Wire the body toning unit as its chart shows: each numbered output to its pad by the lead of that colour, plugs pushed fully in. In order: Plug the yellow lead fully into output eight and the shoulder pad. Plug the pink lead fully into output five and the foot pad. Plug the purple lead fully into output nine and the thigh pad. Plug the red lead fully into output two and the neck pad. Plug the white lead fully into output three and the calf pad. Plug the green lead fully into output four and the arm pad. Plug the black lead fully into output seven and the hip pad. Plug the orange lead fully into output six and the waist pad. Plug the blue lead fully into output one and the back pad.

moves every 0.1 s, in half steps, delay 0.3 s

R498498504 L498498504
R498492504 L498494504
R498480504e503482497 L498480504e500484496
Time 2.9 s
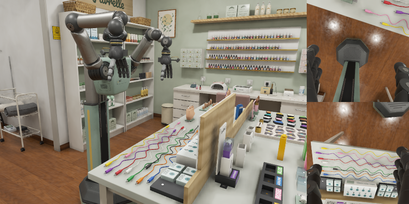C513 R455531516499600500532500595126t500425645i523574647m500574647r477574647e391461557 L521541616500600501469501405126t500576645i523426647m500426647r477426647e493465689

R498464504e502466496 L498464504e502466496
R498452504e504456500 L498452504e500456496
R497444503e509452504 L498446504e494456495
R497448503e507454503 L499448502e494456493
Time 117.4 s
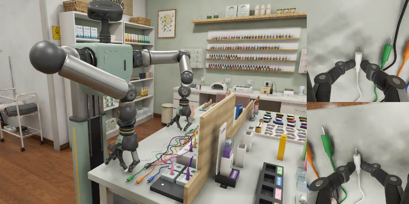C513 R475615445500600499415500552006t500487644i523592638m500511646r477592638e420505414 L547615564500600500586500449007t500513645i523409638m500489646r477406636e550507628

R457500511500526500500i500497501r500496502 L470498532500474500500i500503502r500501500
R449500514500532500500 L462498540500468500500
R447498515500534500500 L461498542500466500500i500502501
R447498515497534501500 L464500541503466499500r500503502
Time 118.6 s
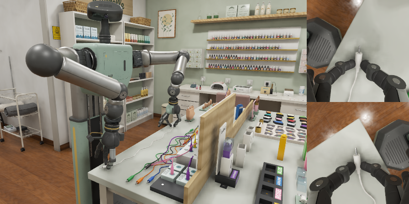C513 R452615452482598489449500586006t500487644i523586640m500512646r477586641e425507415 L530614582501598521600500494007t500513645i523413641m500489646r477413641e551507622

hold
hold
R488502508499500502500 L488500508502500501500e501496489
R479502512498500504500 L479500512504500502500e501492483
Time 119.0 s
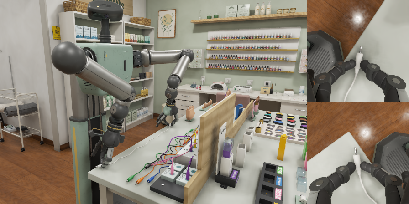C513 R448615453470594483453501588006t500487644i523586640m500512646r477586641e435505418 L528614584502594534600499497006t500513644i523413641m500489646r477413641e553505612

R476502513499498506500e517500506 L476502513505500502500m500504499r500500499e501494478
R478502514498498505500e524494509 L476502513504500500500i500498499m500503499r500498499e501496474
R485504513488500501500e549490522 L481504507505500489500m500504499r500497498e505500452
R491506509478502499500e579490538 L488506503507500479500m500505498r500498499e503498418
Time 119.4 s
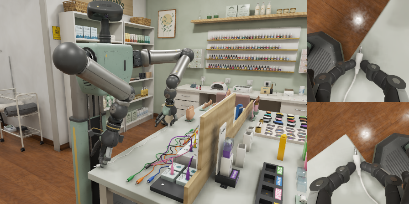C513 R445615455469593482453501588006t500487644i523586640m500511646r477586641e437505419 L525614586501593536600499498006t500513644i523413641m500489646r477414641e553504609

R497510507473502501500e601496557 L491510500513498477500t500496499i500501500r500501500e495502386
R498514505472502505500e610504572 L493514497517496477500e487508371
R500518504473504510500e606514581 L495518498522496481500e475514372
R500520504475506517500e593520584 L495520496526494486500e470520378
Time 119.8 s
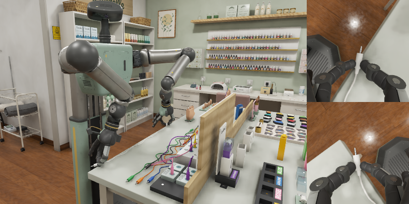C513 R443615456468591474453509588006t500487644i523586640m500511646r477586641e447504423 L523615588509591540600491497006t500513644i523411640m500489646r477411640e554503599

R500520504480506524500e578522580 L495520496530492492500e465522394
R501520503485508528500e561520570 L497520497531492499500e466520412
R501520503487510529500e551524567 L498520499531492503500e462524423
R499520502489508528500e539534555 L498520499531492505500e468532439
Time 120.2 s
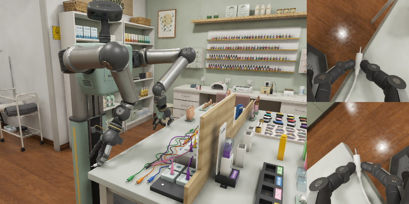C513 R443616457459579454454525585007t500487643i523586640m500512646r477586641e473505445 L523615587522579557597475498007t500513644i523413640m500488646r477413640e547505566

R499520502490508526500e524548539 L497520501529492504500e476548456
R497518501494508523500e513554524 L497520501524492505500e484550473
R497518501498506514500e506540511 L497518503514494504500e492536488
Le503522503
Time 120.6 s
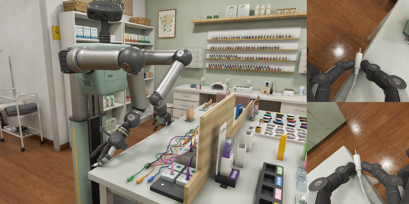C513 R444617457442562448453527584007t500487643i523586640m500512646r477586641e482511458 L523616586519563576597474497007t500513644i523413640m500488646r477413640e539510552

hold
R493514501506500501500
Rt500506499i500502500m500490497r500502499 Lt500494498m500510496
Rt500513495m500479490 Lt500486494i500499500m500521490r500499500
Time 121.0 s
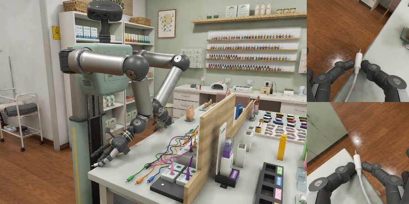C513 R444617457435555447454527584007t500487643i523586640m500512646r477586641e483515460 L523616586517555582596473497008t500513644i523413640m500488646r477413640e538514550

Rt500522490i500499501m500468481r500500501 Lt500483492i500501501m500526486r500501501
Rt500524488i500496502m500465478r500496503 Lt500482492m500527486r500502501
R496512500r500493504 L497512503t500482492i500503502m500527485r500503502
R498498499t500524488i500495502r500496502 L497498501t500481491i500503502m500528484r500503502
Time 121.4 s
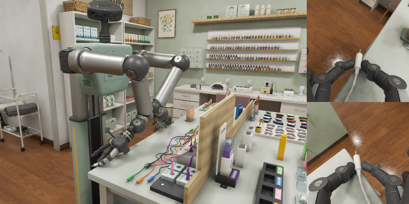C513 R444617457435554447453527584006t500487644i523588640m500511646r477587640e483515460 L523616586517555582596473497006t500513644i523412640m500489646r477412640e538514550

R504478495i500495503r500497501e498466495 L503480497t500480491i500503502m500529484r500503501e502466501
R522452486505500498500i500494503r500497501e497432497 L522454481497500503500i500503501m500530483r500503501e497432497
R540438481508498493500e491408496 L534436465490500502500t500479490m500531482r500503501e493408501
R549444485516496483500m500465478r500497502e477398483 L534442445479498502500i500502501m500533480e495400515
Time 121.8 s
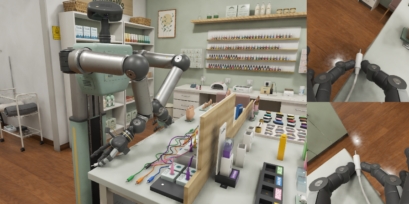C513 R444616456435555448454526585005t500488643i523583643m500511646r477582643e483512459 L523616586516555582597475498005t500512644i523415642m500489646r477415642e538511550

R550454488523496478500e460404466 L529456432470498504500t500478489i500502501m500534479r500502501e501410531
R549462489524494476500 L527464427465498504500
R548464491525494474500 L527464427463498503500t500477487i500503501m500535477r500503502
R546466490526494472500e425444437 L525466426462498500500
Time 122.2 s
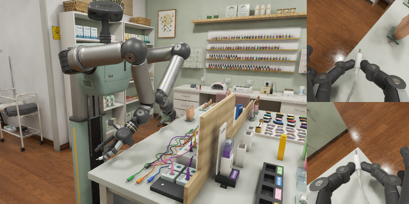C513 R454605453441565452454522586005t500488643i523578645m500511646r477579645e478491456 L530604577515564575597476501005t500512644i523418643m500489646r477418643e537491553

R544466490526494472500 L523468427462498500500e515462559
R544466490526494472500 L523466425463498503500t500477488i500502501m500536477r500502501
R546466490523494473500e418478443 L524466428463498503500
R546468490523494473500e416498439 L525468430464498501500
